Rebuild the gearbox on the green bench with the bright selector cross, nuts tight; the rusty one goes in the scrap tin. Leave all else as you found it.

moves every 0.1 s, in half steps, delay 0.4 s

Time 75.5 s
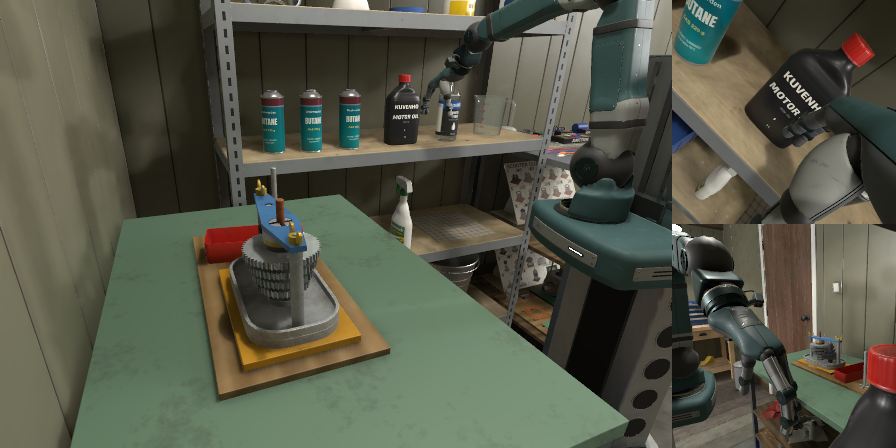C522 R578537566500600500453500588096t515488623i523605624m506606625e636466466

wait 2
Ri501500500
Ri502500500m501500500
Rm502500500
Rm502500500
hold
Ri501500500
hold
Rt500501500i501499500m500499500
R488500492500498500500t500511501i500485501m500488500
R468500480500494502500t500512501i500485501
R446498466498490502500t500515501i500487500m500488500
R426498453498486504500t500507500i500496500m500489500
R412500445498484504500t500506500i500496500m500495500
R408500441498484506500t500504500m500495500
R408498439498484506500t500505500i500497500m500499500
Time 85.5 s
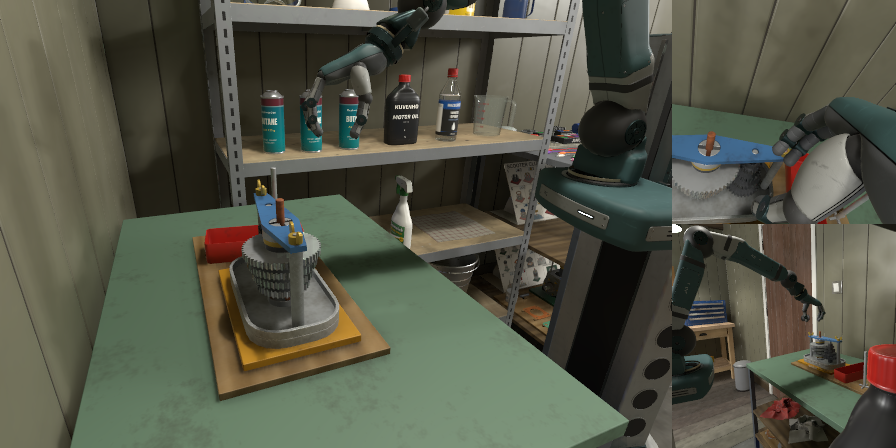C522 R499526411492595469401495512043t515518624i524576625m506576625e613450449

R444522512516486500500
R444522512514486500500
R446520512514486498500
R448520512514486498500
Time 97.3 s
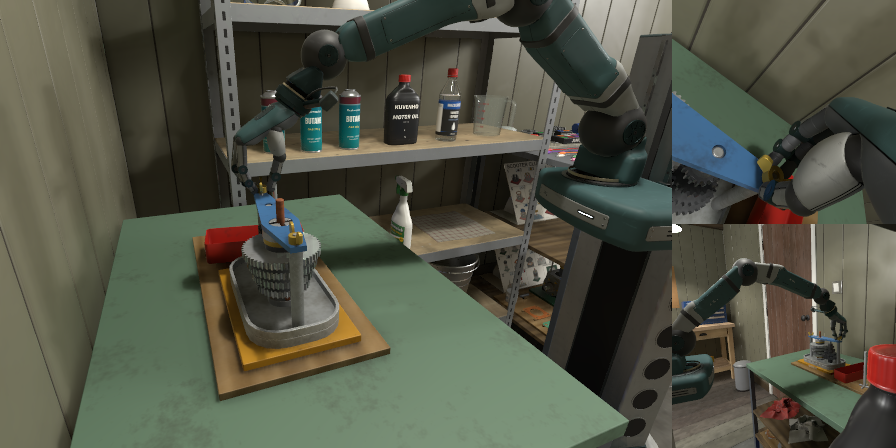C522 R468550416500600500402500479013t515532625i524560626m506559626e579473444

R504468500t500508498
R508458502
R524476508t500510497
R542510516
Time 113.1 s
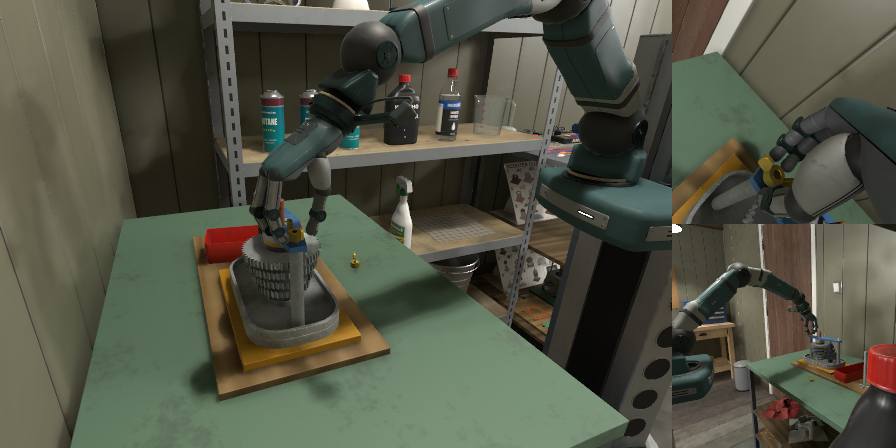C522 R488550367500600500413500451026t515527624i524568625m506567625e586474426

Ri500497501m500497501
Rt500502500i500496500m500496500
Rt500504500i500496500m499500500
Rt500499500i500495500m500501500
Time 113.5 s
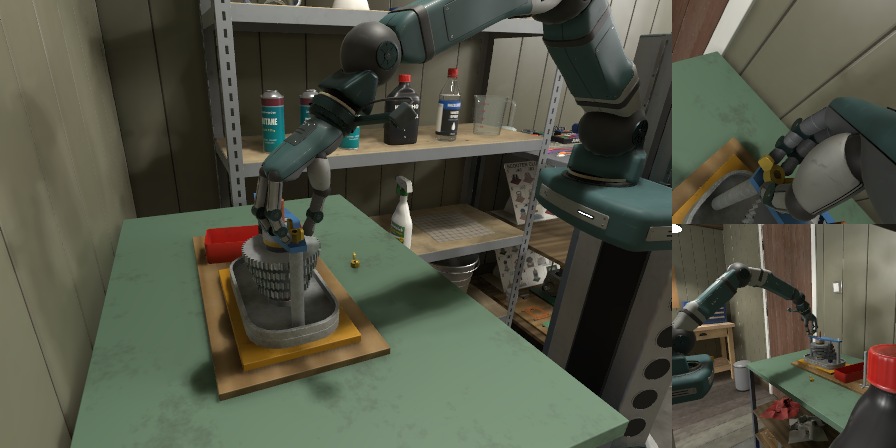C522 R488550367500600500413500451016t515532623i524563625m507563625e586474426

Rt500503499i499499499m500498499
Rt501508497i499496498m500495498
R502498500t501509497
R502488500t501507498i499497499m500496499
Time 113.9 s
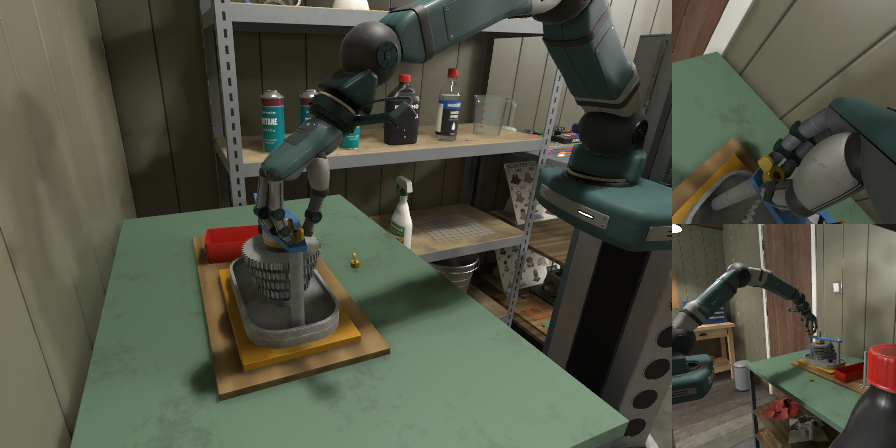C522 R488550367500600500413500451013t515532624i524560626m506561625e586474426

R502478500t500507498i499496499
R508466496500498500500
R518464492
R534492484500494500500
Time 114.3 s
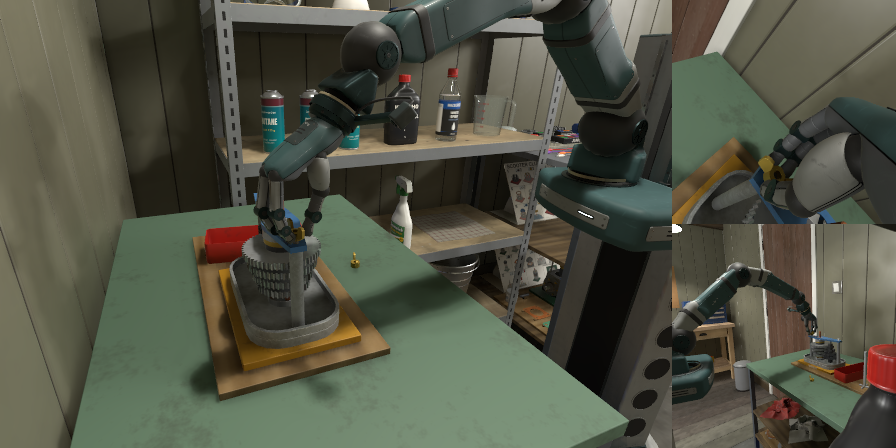C522 R488549367500600500413500451011t515534624i524560625m506560625e586473426

R550530476500492500500
R564558469500490500500
R572568467500488500500
R576572465500488500500
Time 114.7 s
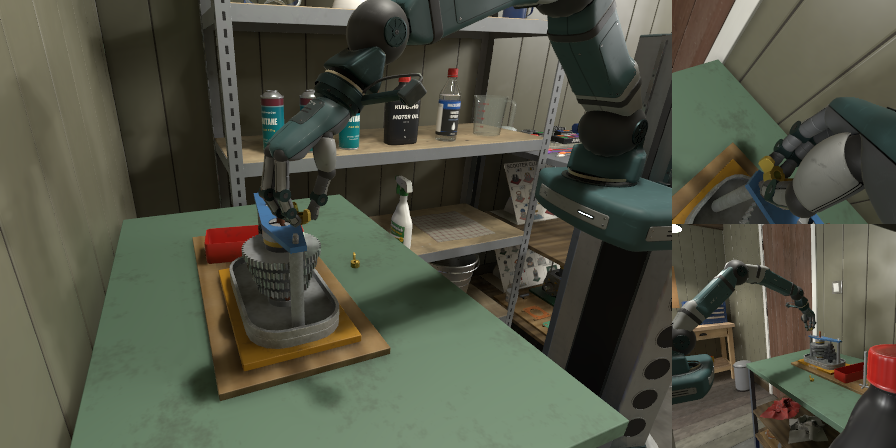C522 R491543366500600500413500450012t515534624i524560625m507561625e588471427

R576572465500488498500
R570570467500488498500
R566566469500490500500
R560564472500490500500t501507498m499495498
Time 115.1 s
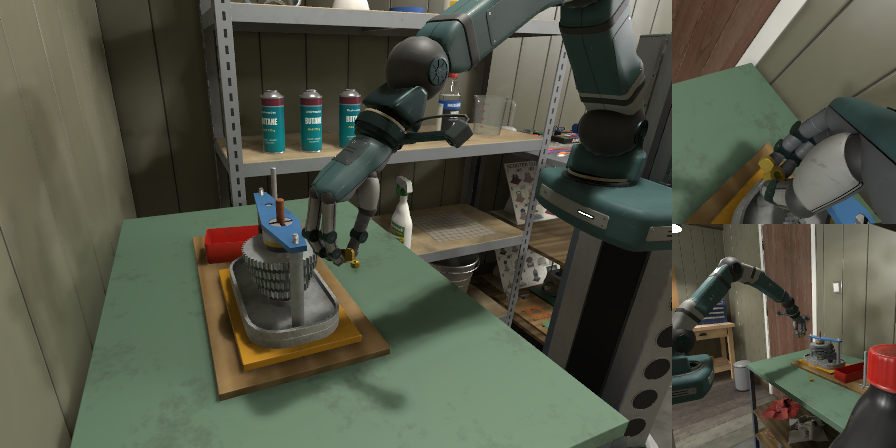C522 R505556360500600500418500443012t515534624i524560625m507561625e593468425

R552566474500492500500
R538572480500494500500
R524576486500496500500
R512570494
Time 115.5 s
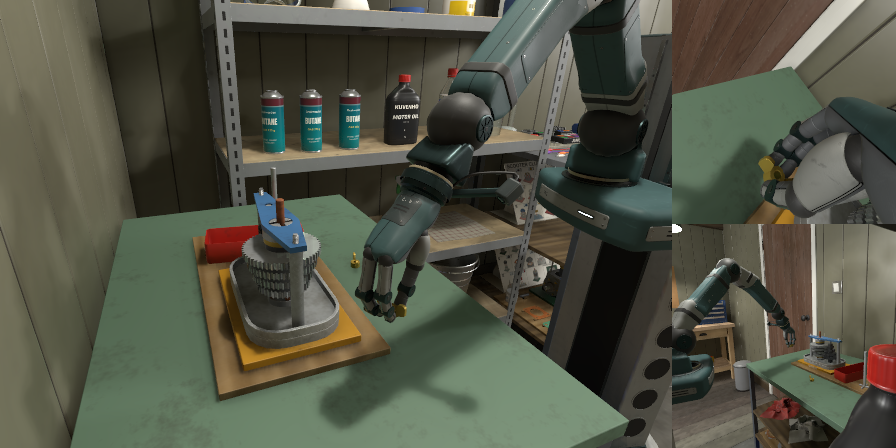C522 R520571353500600500423500437012t515534624i524560625m507561625e596468421

R506556498
R502536500500500500500
R500518500
R500508500
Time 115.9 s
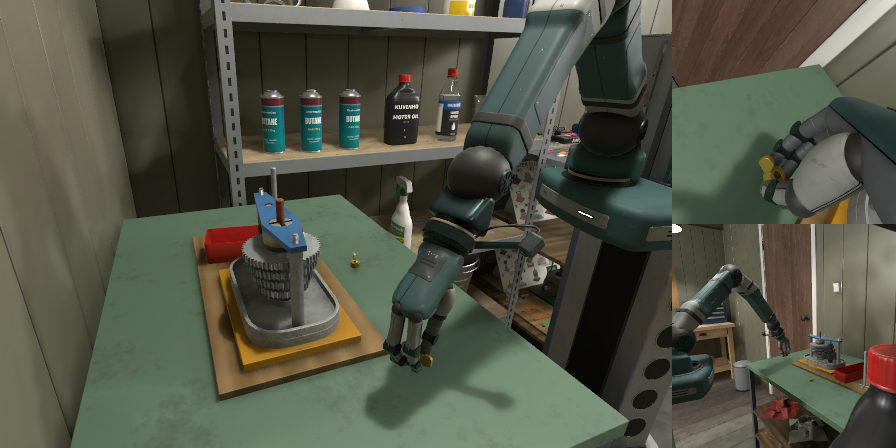C522 R527587350500600500426500433011t515533624i524560625m506560625e594473415

hold
R500500500
hold
hold
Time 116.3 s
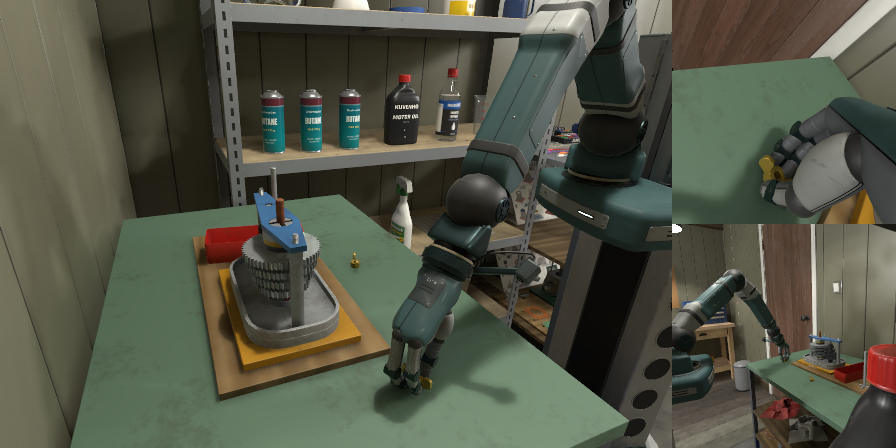C522 R527594350500600500426500433011t515533624i524560625m506560625e592477412

R500502500t500503499i500498499m500498499
Rt500501500i500499500m500499500
Rt500498500i500503500m500502500
R500500500t500496500i500505500m500505500
R500498500t500489500i500512500m500513500
R500492500t500474500i500523500m500523500
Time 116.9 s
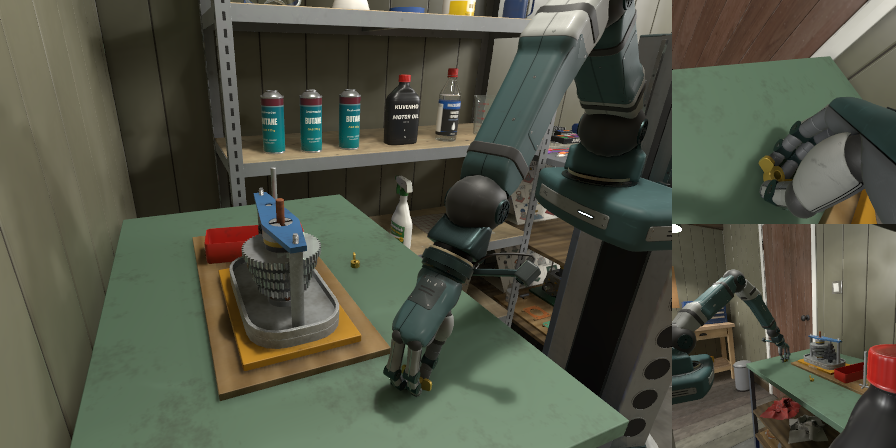C522 R527594349500600500426500433012t515533624i524560625m506560625e592478412

R500474502t500480500i500519500
R500452502t500488500
R500434500m501503500
R500422500
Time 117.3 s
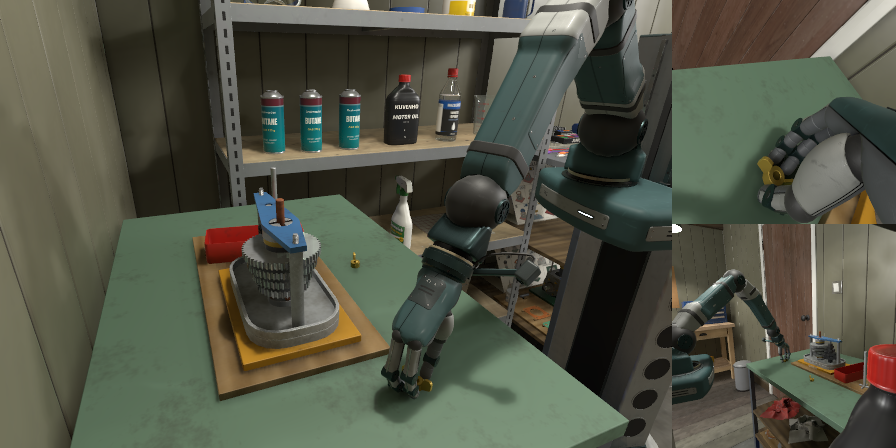C522 R527594349500600500426500433027t515526624i524568625m506568625e592478412

R494416506500502500500
R486414512
R472414524500506500500
R460418536500510500500
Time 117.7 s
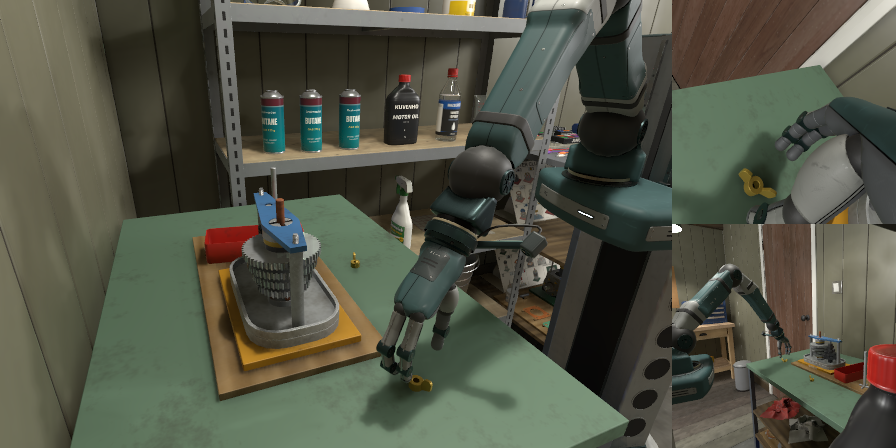C522 R527582350500600500426500433059t515510624i524584625m506584625e595472415

R448424546500512500500
R438432553502514500500
R431444561502514500500
R427452565500516500500
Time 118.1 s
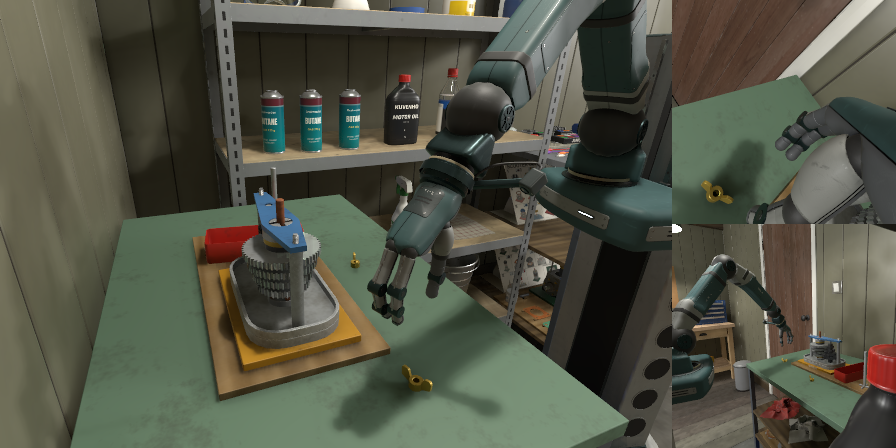C522 R523564353500600500423500436059t515510624i524584625m507584625e600465422

R425456565500516500500
R423458567500516500500
R423460567500514502500
R425460567502514502500
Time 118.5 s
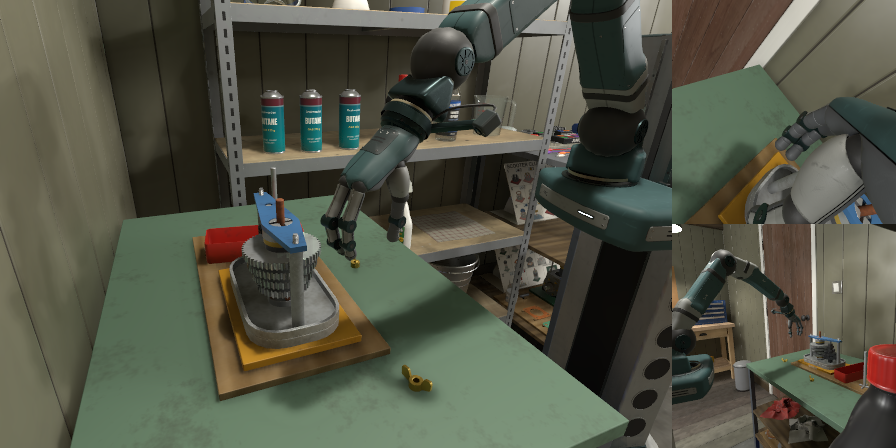C522 R510550365500600500417500444059t515510624i524584625m507584625e599462428

R431464561502512500500
R440470554500512500500
R450486546500510502500
R458502540500508502500
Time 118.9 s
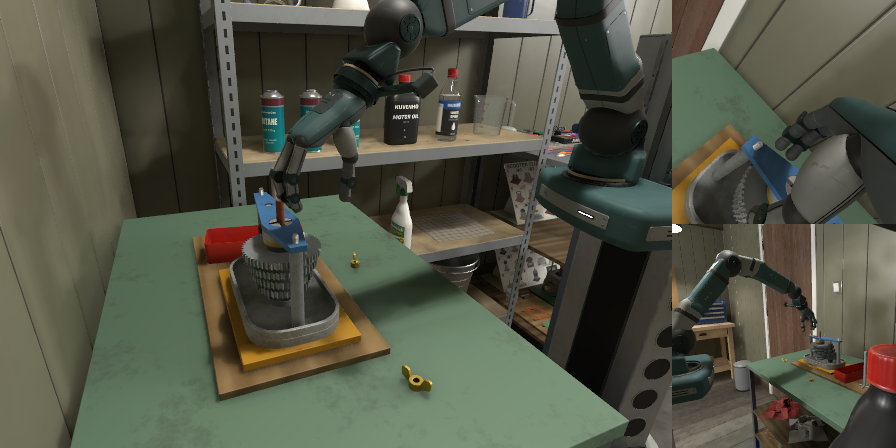C522 R493541379500600501411500454059t515510624i524584625m507584625e594464433

R474522524
R490534510
R500526502
R500512502
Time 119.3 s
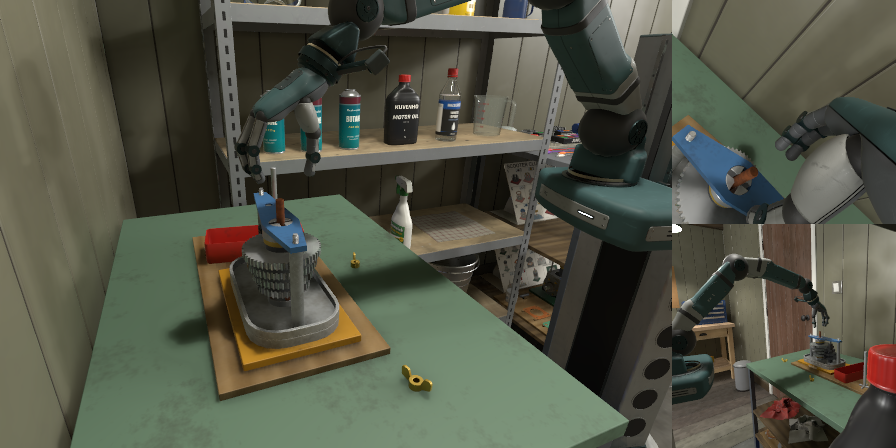C522 R481536389500600501408500462059t515510624i524584625m507584625e588468435

hold
hold
hold
R502518500
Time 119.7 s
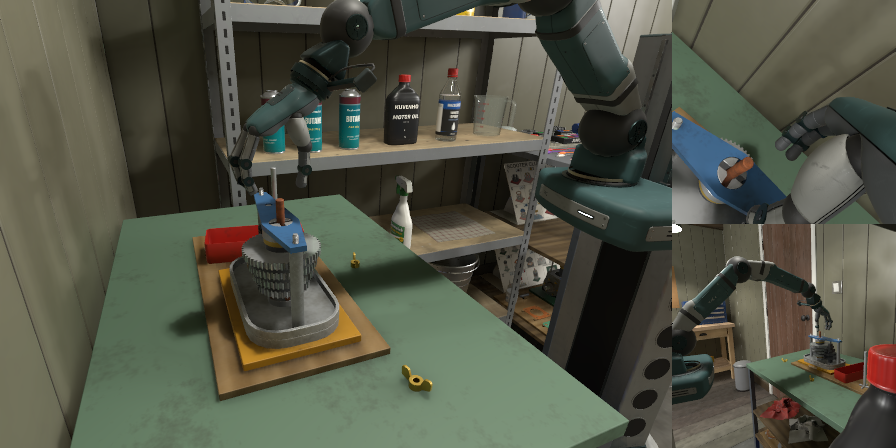C522 R479541391499600501407500463059t515510624i524584625m507584625e585470436

R502536498
R500544498
R500542500
R500534500
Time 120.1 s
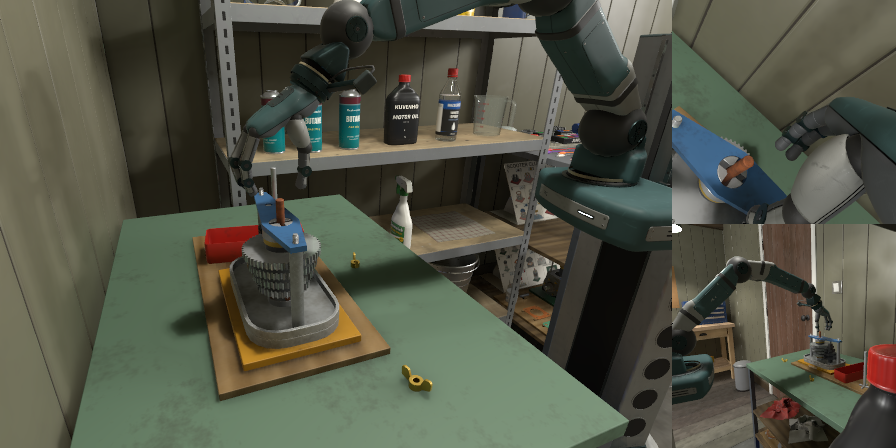C522 R479542391499600501407500463059t515510624i524584625m507584625e585470436

R500524500
R500514500
hold
hold
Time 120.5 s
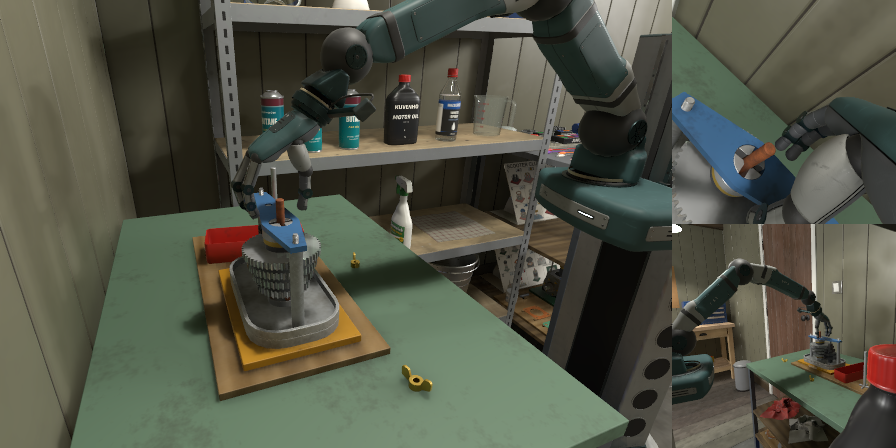C522 R479551391499600501407500463059t515510624i524584625m507584625e584472435

hold
R500500500t500513500i500488500m500488500
R500502500
Rt500512500i500492500m500489500
Rt501505499i499498499m499499498
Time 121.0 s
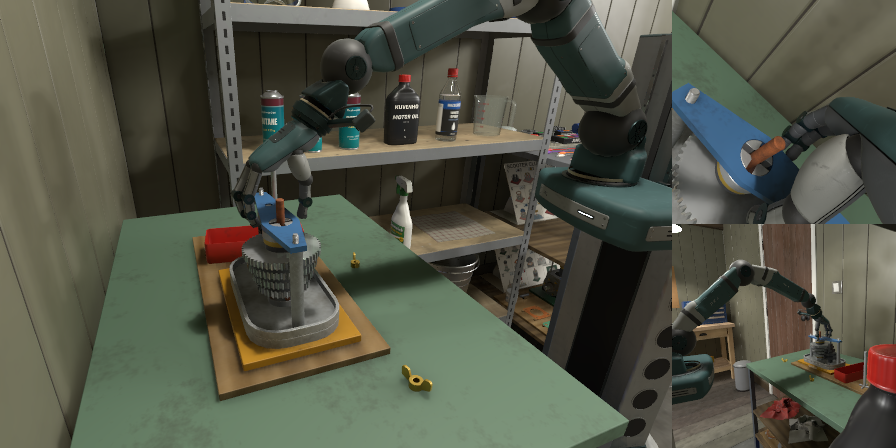C522 R479554391499600501407500463059t515510624i524584625m507584625e583473435

Rt502519496i499492499m499493497
Rt503531492i498485498m499487495
Rt502530492i499484498m500486496
Rt503532490i499480496m500482495
R500498500
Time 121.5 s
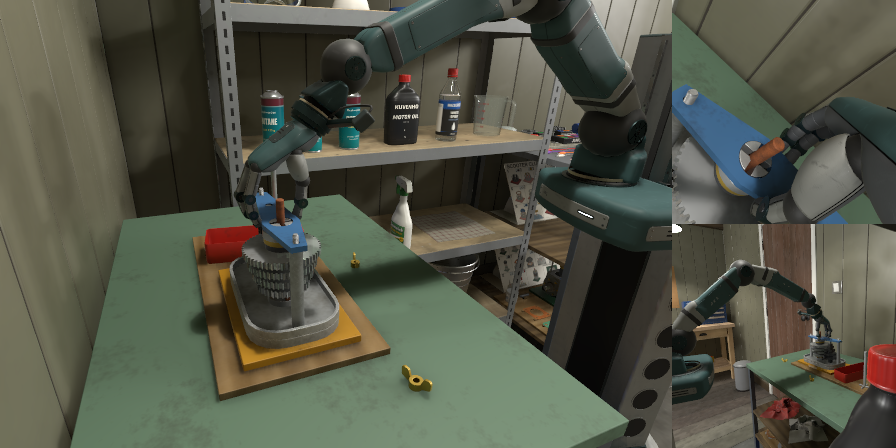C522 R479554391499600501407500463046t515517624i524579625m507578625e583473435

R500490500i498480496m499482495
R502480500
R502468500
R502462500
R500452502
R500444504
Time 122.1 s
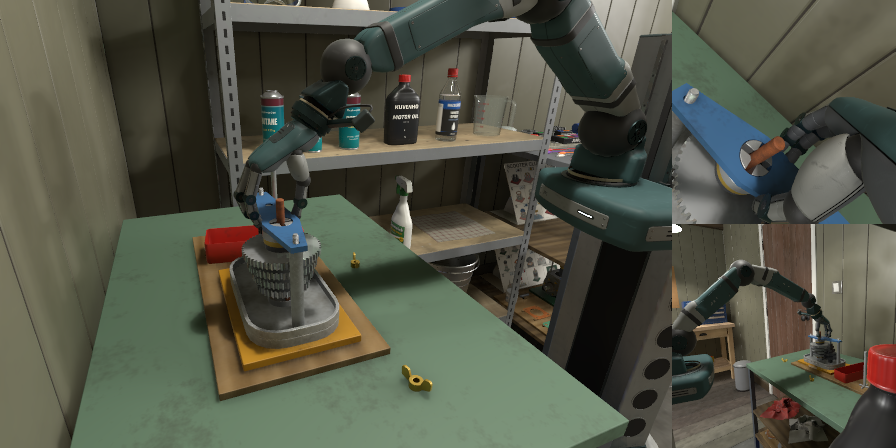C522 R479553391499600501407500463044t515519624i524579625m507577625e583473435

R502442520500504500500
R502448540500508500500
R503466566498512500500
R503490586498516498500
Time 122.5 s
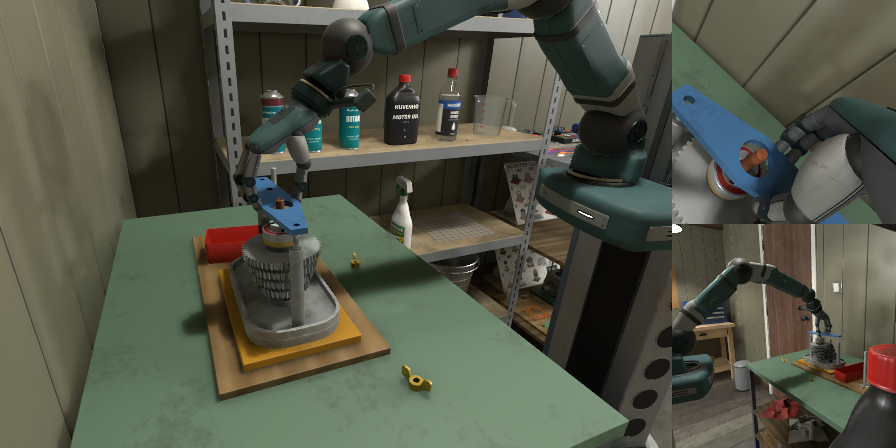C522 R479546391499600501407500463044t515518624i524578625m506576625e585471435

R503502598498518498500
R503502604500518500500
R505502610500520500500
R505504610498520500500
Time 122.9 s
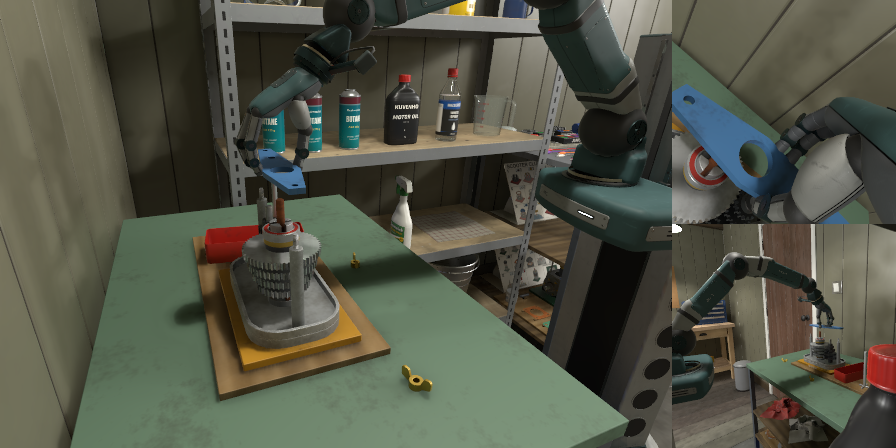C522 R479535399499600500405499468044t515518624i524578625m506576625e588466439

R503504610498520500500
R503502610500520500500
R505502610500520498500
R505504610498522498500
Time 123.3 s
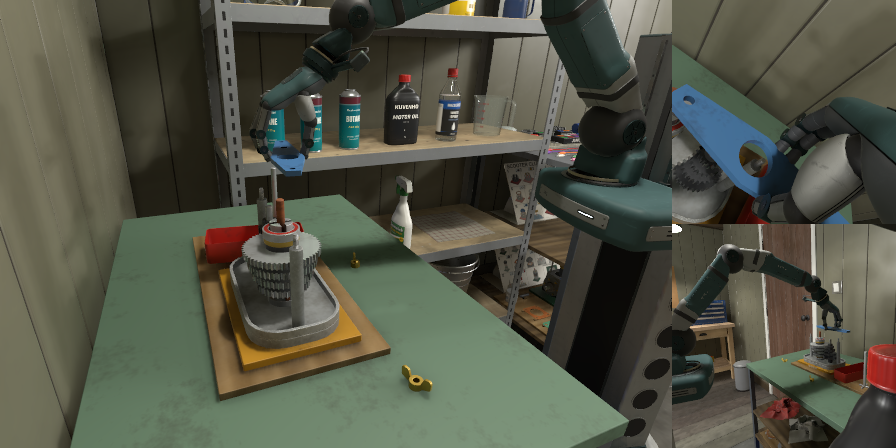C522 R480536421500600499402500482044t515518624i524578625m506576625e592462447

R503504610498522500500
R505506610500520500500
R505512610500520500500
R505518608498522500500
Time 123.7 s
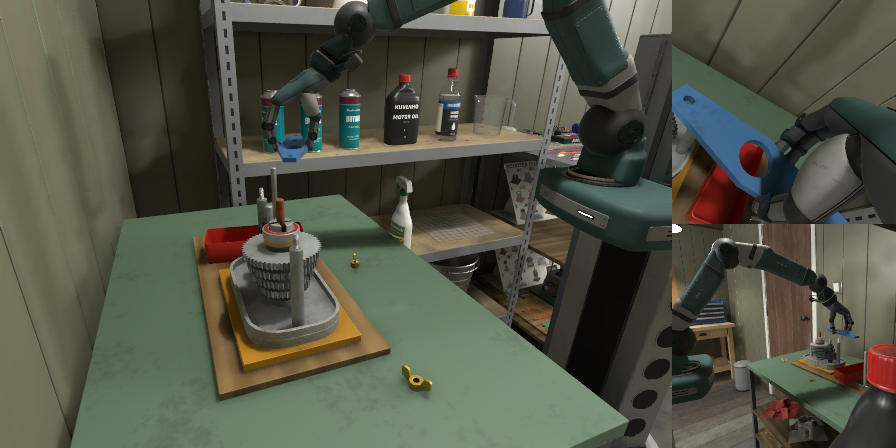C522 R481537444500600498400500497044t515518624i524578625m506576625e594460454

R505524606498520500500
R505532604500518500500
R505546598500518502500
R505558588500516502500
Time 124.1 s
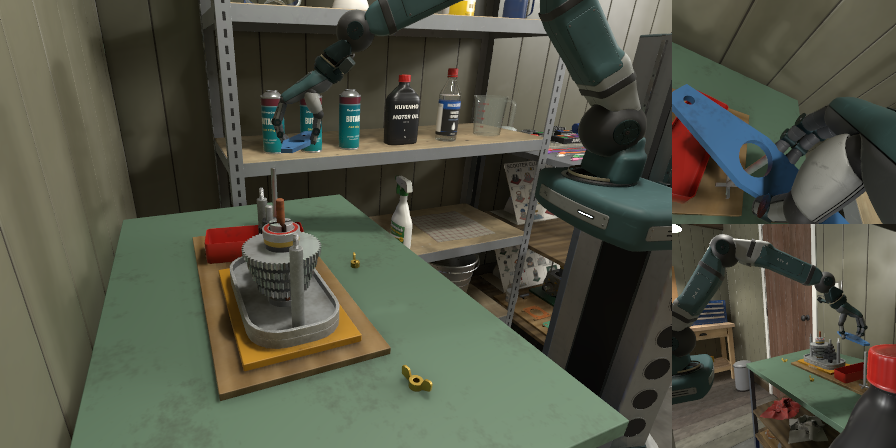C522 R481539467500600497401500513044t515518624i524578625m506576625e594460461

R503574568500512500500
R502586550500510500500
R502594528
R502596510
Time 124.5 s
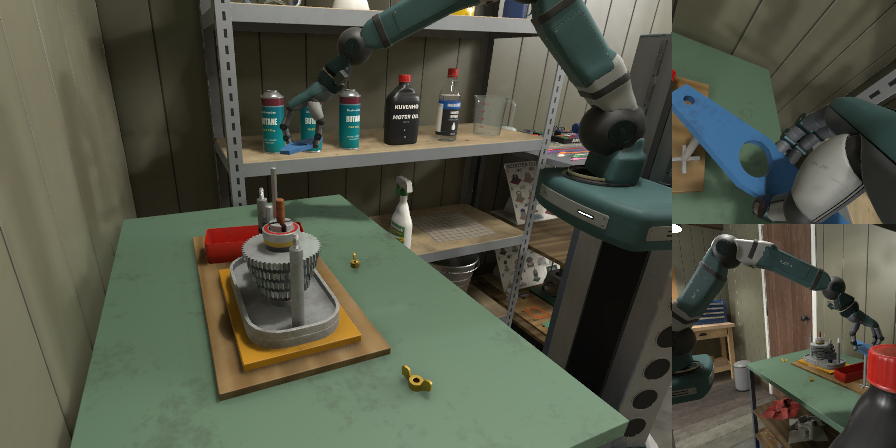C522 R482547489499600496404500528044t515518624i524578625m506576625e592462468

R502596502t502533490m500484495
R502592500
R502572500
R502550500
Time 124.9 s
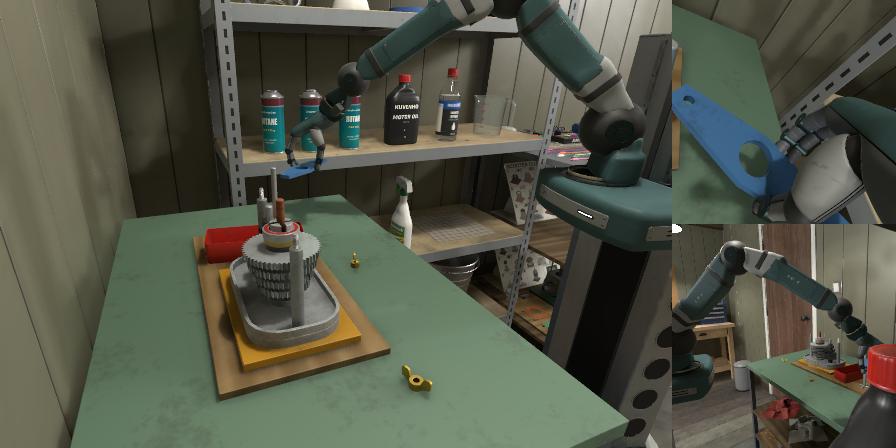C522 R482565500499600495406500535044t515518624i523578625m506576625e585469474

R500526500
R500510500
R500502500
hold
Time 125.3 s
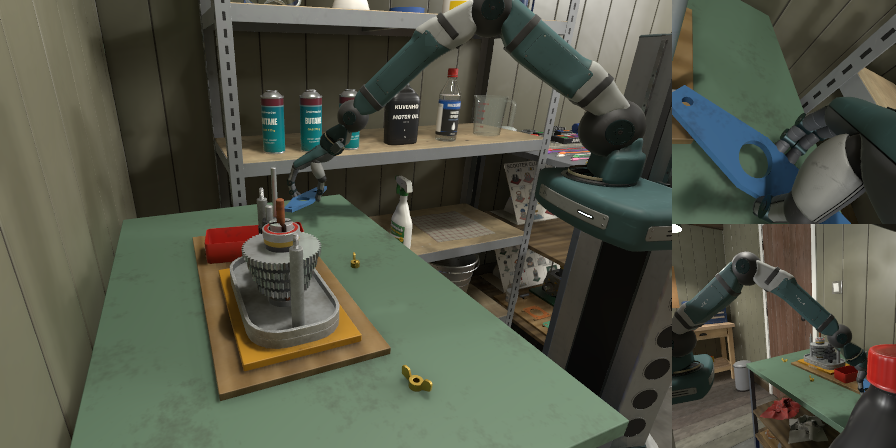C522 R482584500499600496406500535044t514518624i524578625m507576625e578477476

hold
R500510500498502500500
R500522498
R498524500498502500500
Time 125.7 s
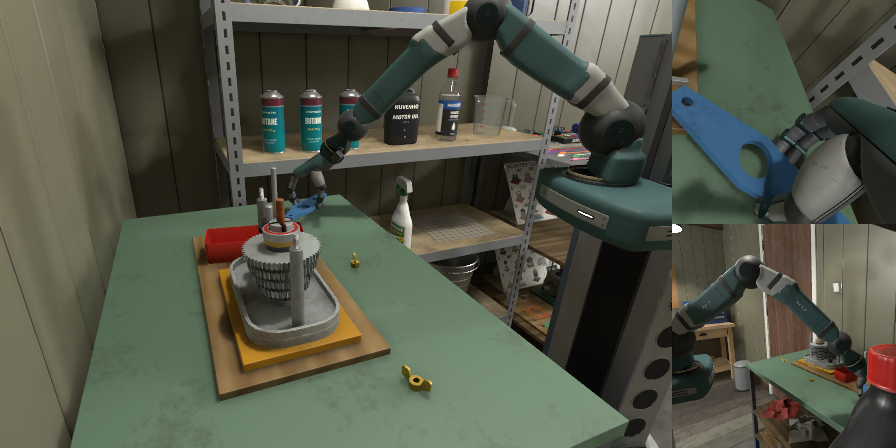C522 R482588500498600496406500535044t514518624i524578625m507576625e576479476

R498516500
R500508500
hold
hold
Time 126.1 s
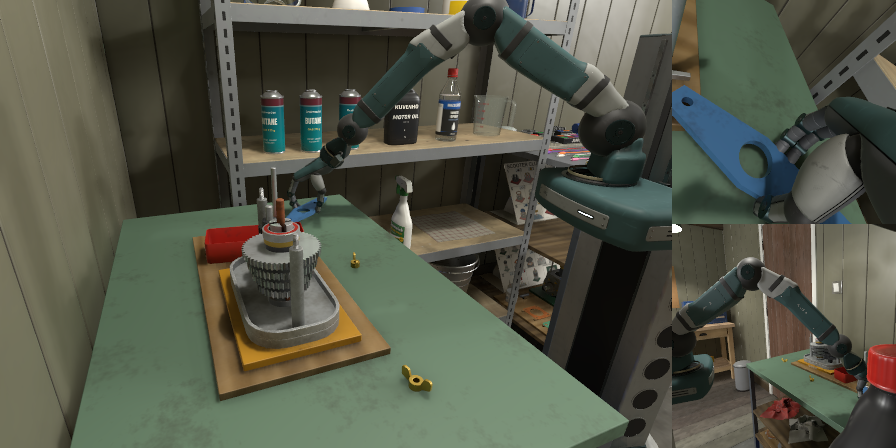C522 R482591500499600495407501536044t514518624i524578625m507576625e575480477

R500500500t503526494i499486498m499488497
R500502500t501509499i500495500m500496500
Rt500499500i500501500m500501500
R502496500t500497500i500503500m500503500
R502476500t500496500i500505500m500505500
R500454500t500489500i500511500m500511500
R500434500t501491500i500508500m500507500
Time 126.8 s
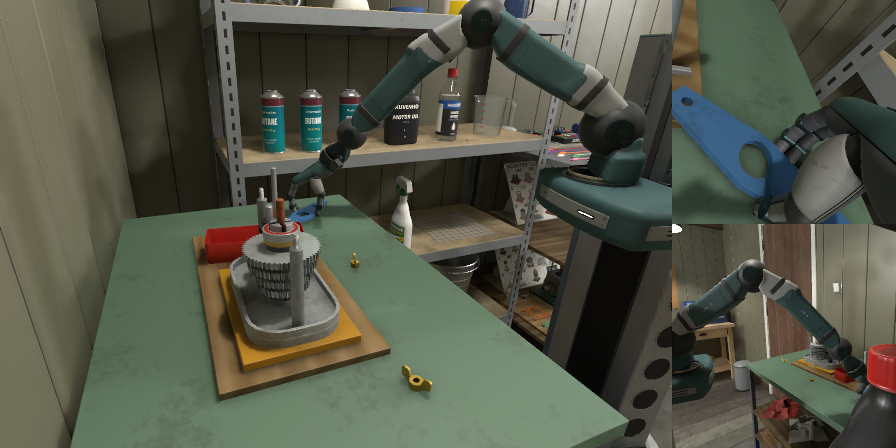C522 R482593500498600494407500536045t514517624i524578626m507577626e574482477

R500424498t501494500i500502500
R500418494t501499500m499500500
R500416486500498500500t500501500i500497500
R498416470500494500500
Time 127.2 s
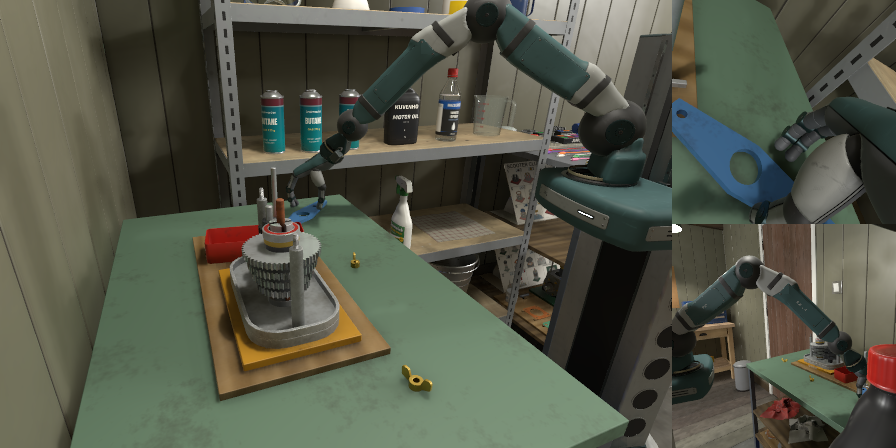C522 R482586500498600494407501536061t514510625i524587626m507585626e576479476

R498420452500490500500m500499500
R499428430502486500500
R499440414502484500500
R497456404500482498500
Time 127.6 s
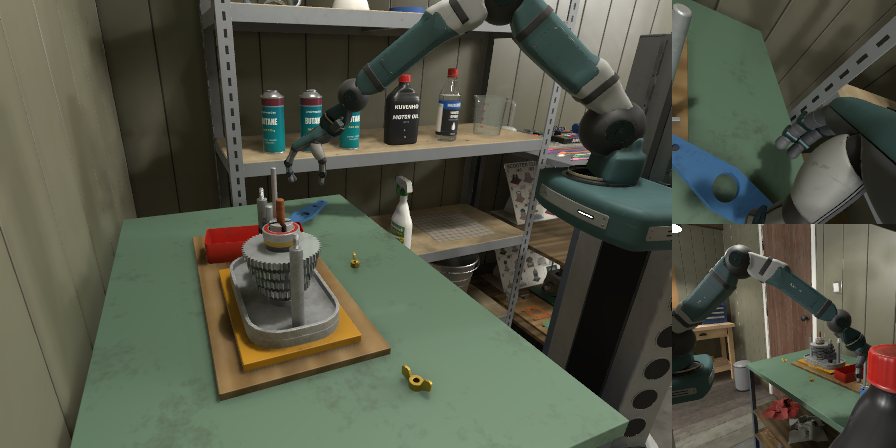C522 R482568498498600494406500535064t515507624i524586626m506587626e583471474

R497468398500480498500
R497476394502480500500
R497480392502480500500
R497482390500480500500
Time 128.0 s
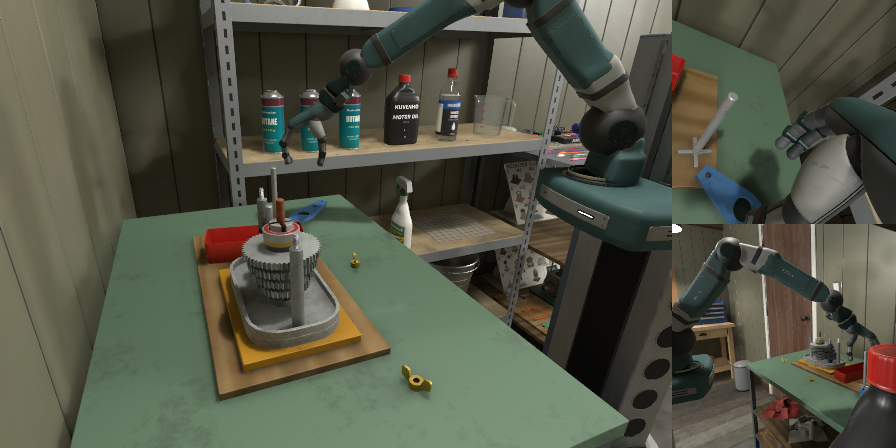C522 R482554482499600495403500525063t515508624i524586626m506586626e589464467

R497482388500478500500
R499484390502478500500
R499484390502480500500
R497484390500480500500
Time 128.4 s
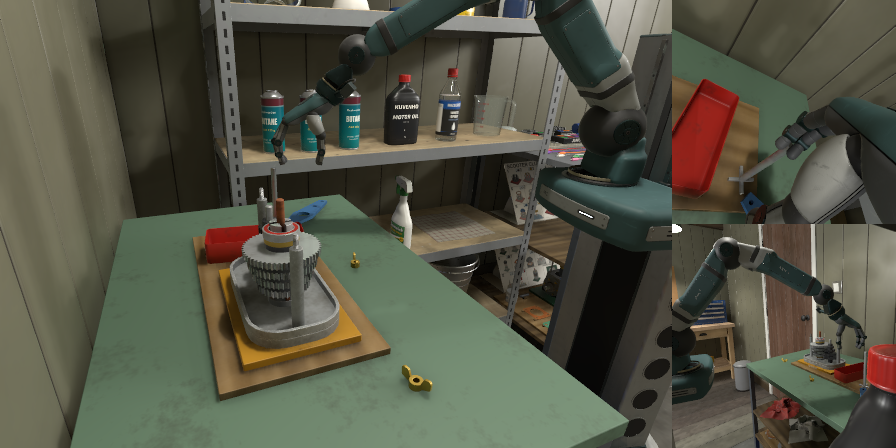C522 R482549460500600496400500509063t515508624i524586626m506586626e592461460

R499484390500480500500
R499484390502480500500
R499484390502480500500
R499484392500480500500
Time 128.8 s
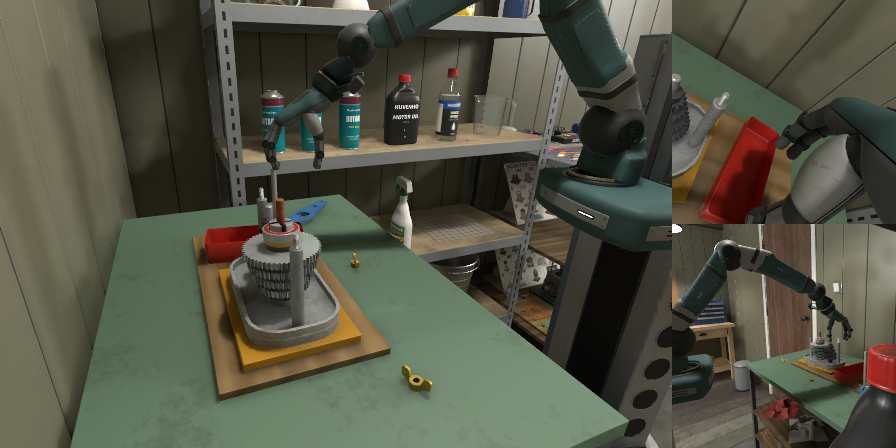C522 R482545437500600498400500493063t515508624i524586626m506586626e592461453

R499484392500480502500
R499484394500482502500
R499484402500484500500
R501490420500486500500
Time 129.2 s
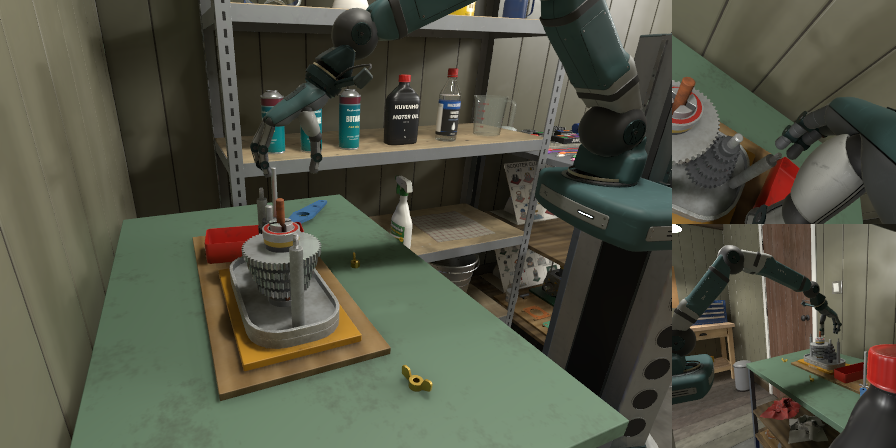C522 R481542414501600499403500478063t515508624i524586626m506586626e591463445

R500496442500490500500
R502508464500494500500
R502518480500496500500
R500514490
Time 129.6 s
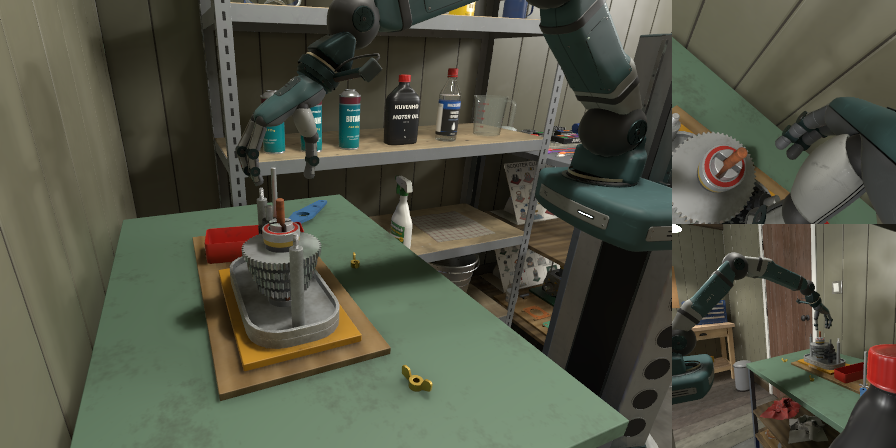C522 R481538392500600500406500465063t515508624i524586626m506586626e588467437

R500508496
hold
hold
hold
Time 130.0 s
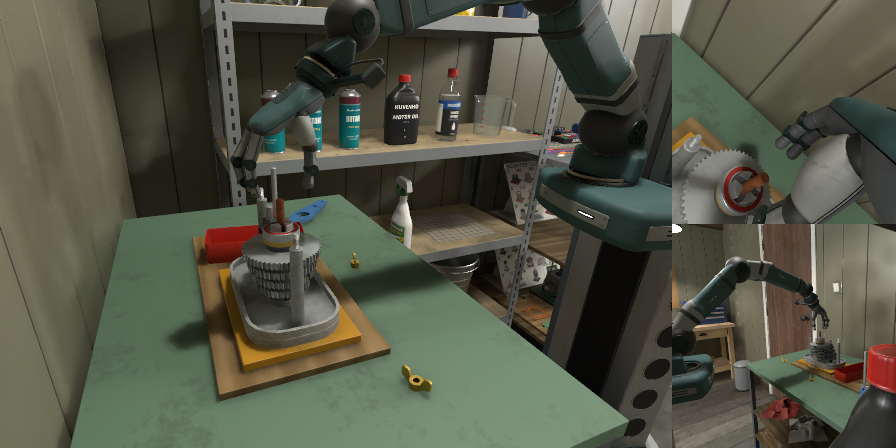C522 R481540385500600500408500461063t515508624i524586626m506586626e586470434

R500522500
R500544500
R500556502
R500552502
R500542502
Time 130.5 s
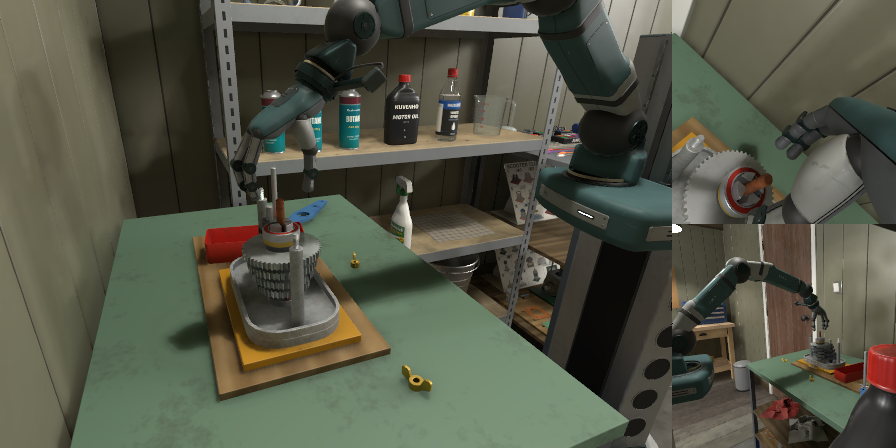C522 R481541385500600500408500461063t515508624i524586626m506586626e586470433

R500528500
R500514500
R500504500
hold
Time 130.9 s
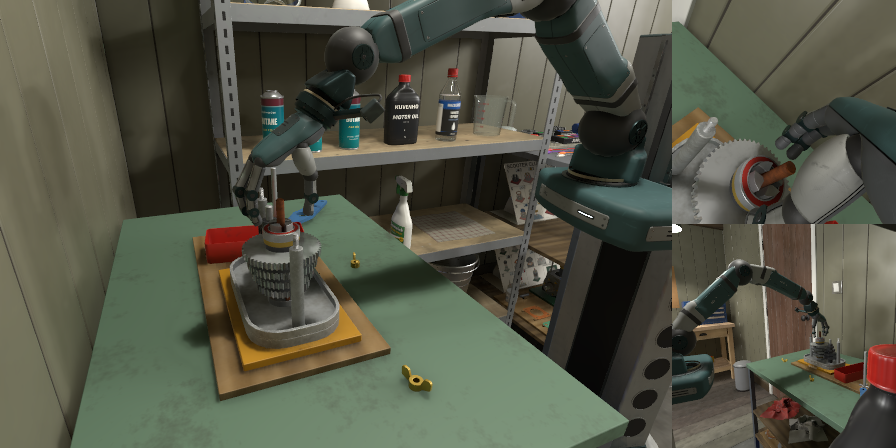C522 R481552385500600500408500461063t515508624i524586626m506586626e584472433

hold
Rt500512500i500489500m500488500
R500502500
Rt500511500i500488500m500488500
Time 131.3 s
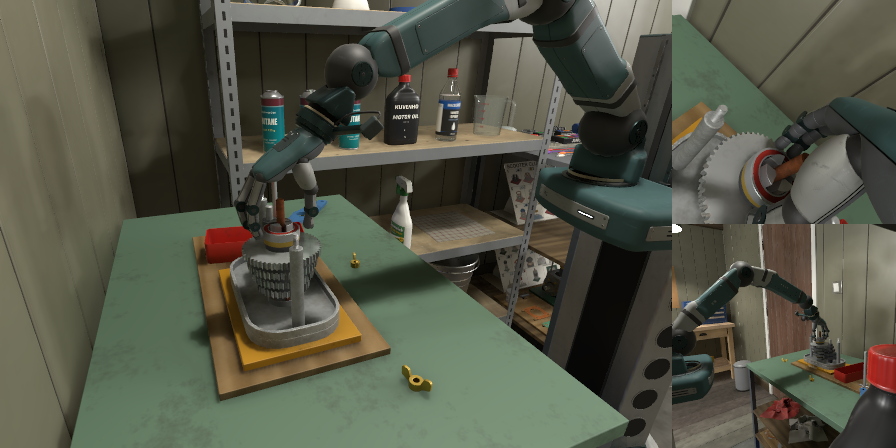C522 R481556385500600500408500461063t515508624i524586626m506586626e583473432

Rt500501500i499499500m500498499
Rt501509499i499496499m500495498
Rt502517497i499493498m500492497
Rt502519496i499491498m500490497
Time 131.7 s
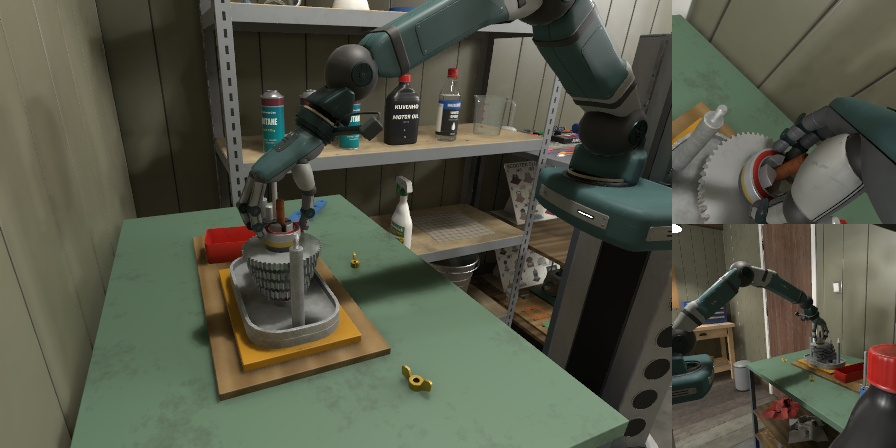C522 R481556385500600500408500461049t515515625i524579626m506579626e583474432

Rt501520496i499488498m500488497
R502498500
R502484500
R502466500
R502440500
